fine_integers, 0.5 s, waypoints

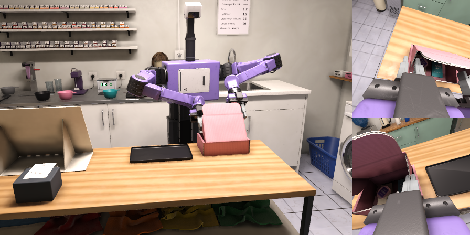R 524 -91 966, 92 -18 -35, -21 -98 -6, 2. L 545 104 1010, 75 -8 -66, -9 -100 1, 19. Base. Camera 1702 -527 1384, -93 24 -28, 26 97 -1
52405,-9093,96572,25001,-3235,17545,170,54460,10422,101043,28164,-1203,12720,1870,0,0,0

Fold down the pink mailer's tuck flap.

52411,-9024,96584,24946,-3247,17581,0,56783,13288,107323,29178,-12117,10818,5677,-11,0,-3
